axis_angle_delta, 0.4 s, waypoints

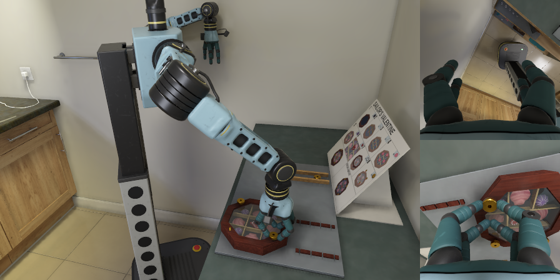R 273 -500 64, 5 7 -100, -77 64 0, 19, tips 18 -18 130, 19 17 130, -19 6 127, -19 -7 127. L 322 358 376, 0 0 -100, 0 -100 0, 106, tips 19 61 131, 19 -61 131, -19 -61 131, -19 61 131. Base. Camera -32 -1072 662, 20 87 -44, 97 -24 -4

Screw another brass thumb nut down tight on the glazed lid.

right position: 0.6 -1.4 -0.1; rotation: 0.00 0.00 -1.00 58.0; gripper: 0.4; thumb: 0.0 0.9 -0.3; index: 0.0 -1.6 -0.6; middle: 0.0 -0.5 -0.3; ring: 0.0 0.5 -0.2
left position: 0.0 0.0 0.0; rotation: -0.91 -0.41 0.02 0.1; gripper: 10.6; thumb: 0.0 0.0 0.0; index: 0.0 0.0 0.0; middle: 0.0 0.0 0.0; ring: 0.0 0.0 0.0
base: 0.0 0.0 0.0
